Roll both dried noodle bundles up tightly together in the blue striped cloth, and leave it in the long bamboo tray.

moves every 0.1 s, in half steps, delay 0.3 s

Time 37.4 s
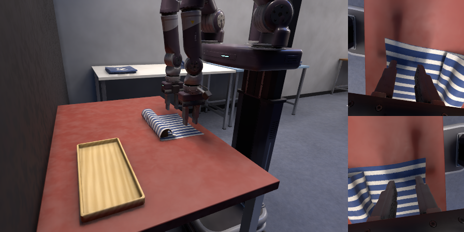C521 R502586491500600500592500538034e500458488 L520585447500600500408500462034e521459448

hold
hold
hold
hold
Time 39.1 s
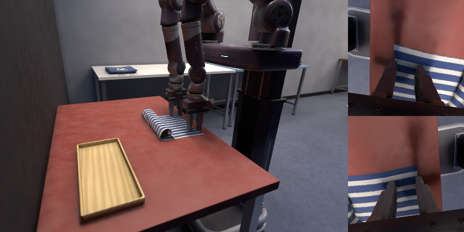C521 R505595493501600501592498538034e499467486 L523593449501600500408502462034e519466449

R501504502501500497495 L501504502500500500495
R500504500 L497506499
R497504499500500500495 L496504498500500500495
R493504497499500503500 L493504497499500503500
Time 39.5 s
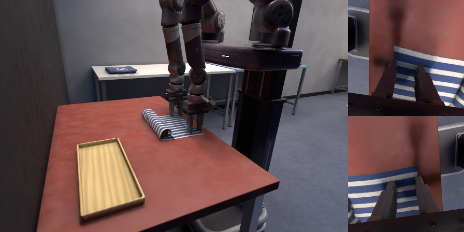C521 R505595493501600500592499538034e499468486 L524594449501600500408501462033e519467449

R493504497499500503495 L493504497499500503495
R493504497 L493504497498500501500
R493504497498500501495 L493504497498500501495
R491504497 L493504497
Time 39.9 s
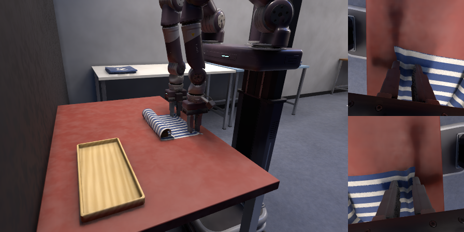C521 R504595493500600500592500538019e498468486 L523594449500600500407500462019e519467449

R493502497499500503495 L493504497499500503495
R493504497 L495504496500500500500
R493504497500500500497 L495504496501500497497
R493504497501500497500 L494502499
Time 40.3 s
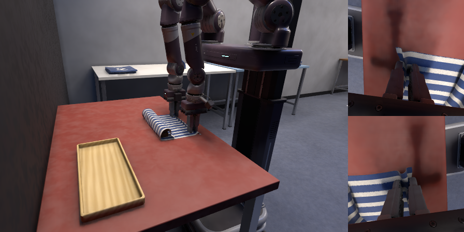C521 R503595492499600500593501538009e498468487 L521594448499600500407499462009e519467448

R494504499501500497497 L494502499500500500497
R497502499500500500500
L500504500
L502504499500500500504
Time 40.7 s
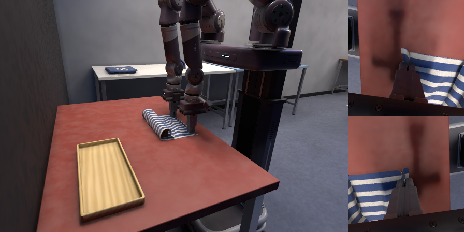C521 R502595492500600500593500538002e497468487 L520594448500600500407500462002e518467448

hold
R500504500500500500504
hold
hold
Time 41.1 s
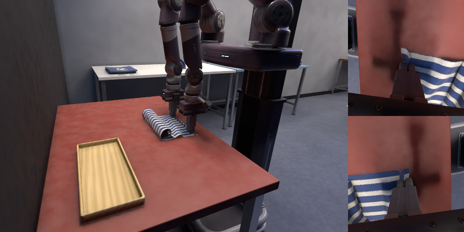C521 R501595491500600500592500538002e497468487 L520594447500600500407500462002e518467447

hold
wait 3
R497488499 L496488498
R491470497 L491470497
R487450495 L485450496
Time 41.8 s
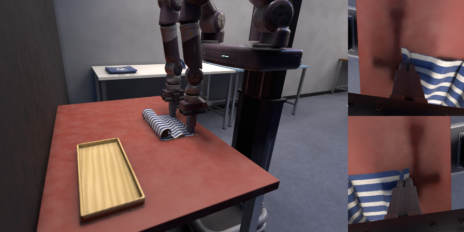C521 R501595491500600500592500538002e497468487 L520594447500600500407500462002e518467447

R483440492 L481438494
R476438490 L473436489
R467442486 L465442485500500500500
R457450483 L454450483
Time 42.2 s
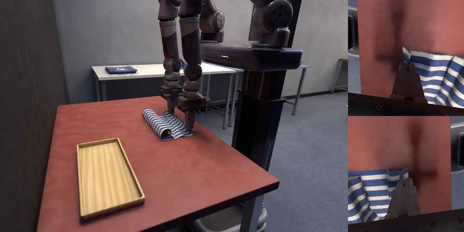C521 R499589491500600500593500538002e498461489 L517588446500600500407500462002e520461447

R452458479 L448458480
R445466477 L443468476
R444478478 L440478476
R440488476 L437488475
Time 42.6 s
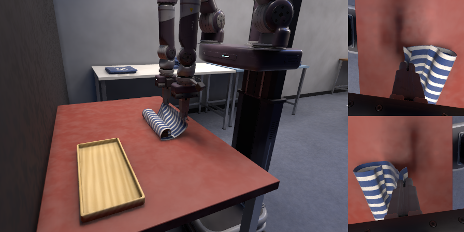C521 R492576488500600500593500538002e498449493 L510575443500600500407500462002e523450444

R439498474 L437500475
R444516478 L444518478
R449528479 L450532481
R463534484 L463538484
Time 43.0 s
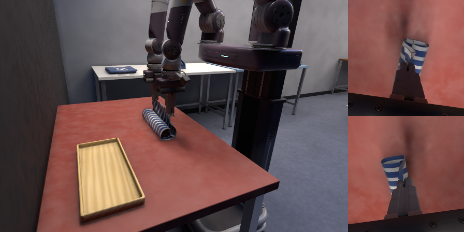C521 R479571482501600500592499538002e496447495 L496570438500600500407500462002e521448441

R476534490 L478536489
R488528493 L488528493
R493520497499500503511 L493520497501500502511
L498510501
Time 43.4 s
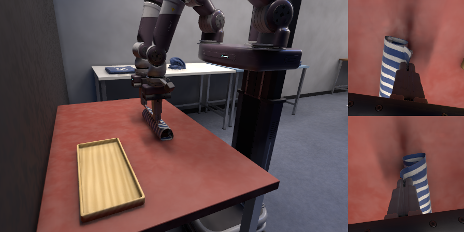C521 R467577478501600500592499538002e491455494 L485576433501600500407501462002e516457438

L500502500
hold
R500500500500500500509 L500500500498500501509
R493500497 L494498499
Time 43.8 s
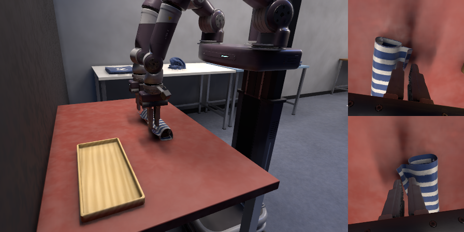C521 R465582477500600500592500538013e489460493 L482581432500600500407500462013e514462437

R485498493 L485498496
R473496489 L472498488
R465492488500500500506 L464492486500500500505
R474468501 L474470498
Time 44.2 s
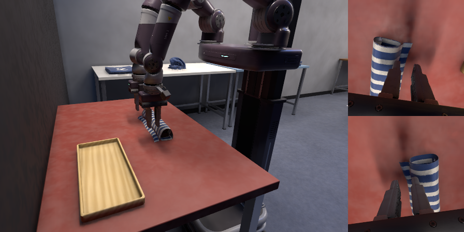C521 R464582476500600500592500538022e489460493 L482581432500600500407500462022e514463437

R491446523500500500519 L491452516501500502513
R507450556 L507460542
R518466582500500500518 L517480561500500500514
R519474591 L521490566
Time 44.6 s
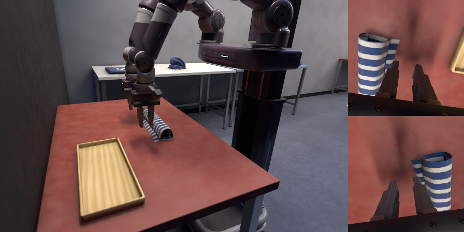C521 R458579475500600500592499538028e488460494 L475578430500600500407500462027e513463436

R520476593500500500519 L520494569500500500514
R520478590 L521494566
R519478589503500501510 L521492563502500499507
R517480575 L519494552
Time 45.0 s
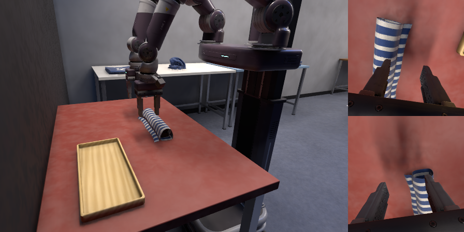C521 R460570490500600499592500538065e488449504 L478573441499600500407499462054e515457444

R516486555 L513496540
R509492528 L506498520
R503496508
hold
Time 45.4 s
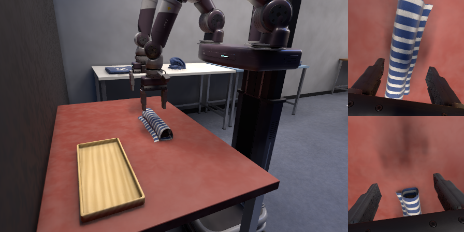C521 R464565509500600499592501538094e488442516 L482572455500600500407499462075e516454453

hold
R503498501500500500500
hold
L503508501
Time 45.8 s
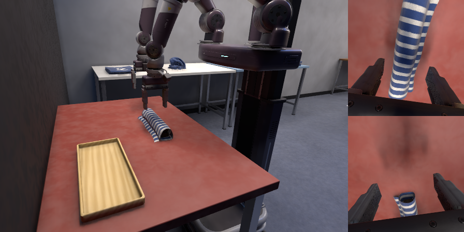C521 R465565513500600500592500538094e488441519 L482572458500600500408500462075e517454454

L503526501
L502542499
L502554499
L502558499
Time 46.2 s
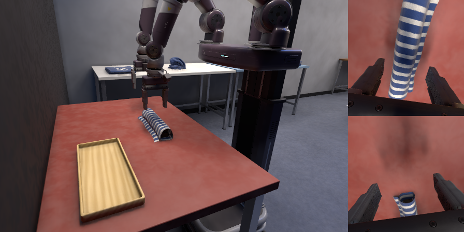C521 R465565513500600500592500538094e488441519 L482572458500600500407500462075e516455454

L503554501
L503546501
L502536499
L503522498
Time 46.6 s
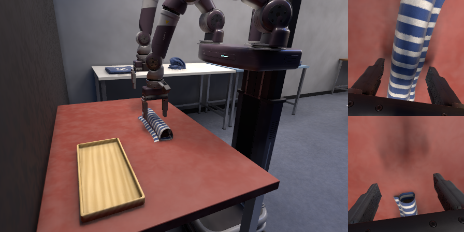C521 R465565513500600500592500538094e488441519 L482584458500600500407500462075e513465455

L502508499
L503500501
hold
L503498501500498500495
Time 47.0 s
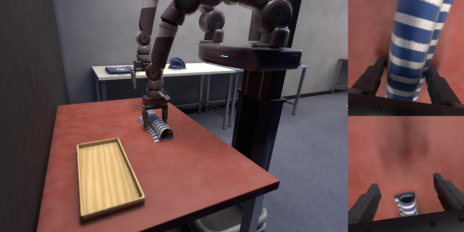C521 R465565513500600500592500538094e488441519 L482592458500600500407500462075e512472455

hold
L502498499500500500495
hold
L502498499500500500495
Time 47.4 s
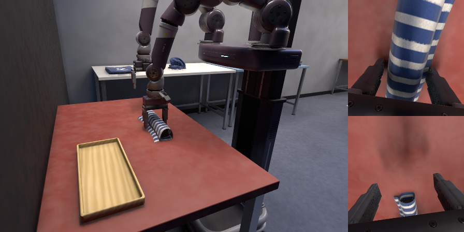C521 R465565513500600500592500538094e488441519 L482593458500600500408500461070e512473455

hold
L502498499500500500495
hold
L503498501500500500495
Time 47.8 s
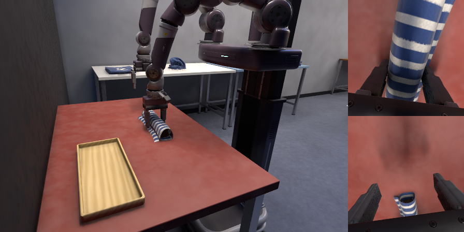C521 R465565513500600500592500538094e488441519 L482593458500600500408500461060e512473455

hold
L502498499498500501495
hold
L503498501500500500495
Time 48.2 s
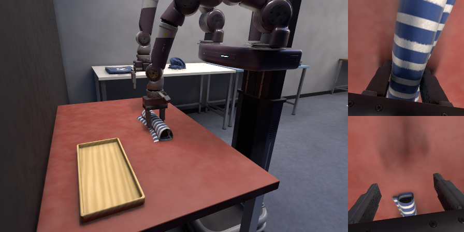C521 R465565513500600500592500538094e488441519 L482593458500600500408500461050e512473455

hold
L502500499501500502495
hold
L502492499500500500495
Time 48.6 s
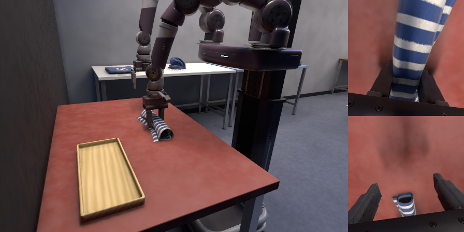C521 R465565513500600500592500538094e488441519 L482592458500600500408500461041e512472455

L502474499
L503454501500500500504
R504498499 L503434501
L503430501
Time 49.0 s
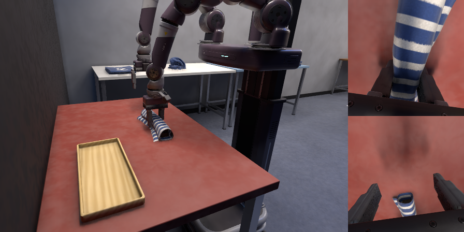C521 R465565513500600500592500538094e488441519 L482592458500600500408500462040e512472455

L502442499
L500462500
hold
hold
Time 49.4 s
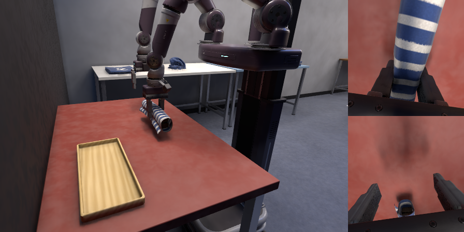C521 R465565513500600500592500538094e488441519 L482580458499600500408499462040e515461455

L502498499
hold
hold
hold
